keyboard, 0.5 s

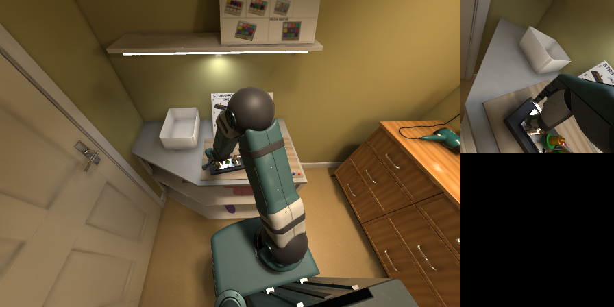R -106 720 502, 0 100 1, -49 0 87, 19, tips 15 24 124, 14 72 126, 7 43 74. Base. Head -12 52. Camera 821, 0 78 62, 100 0 0

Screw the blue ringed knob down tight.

> a2 r21 w8 e1 x3 index -1 6 1
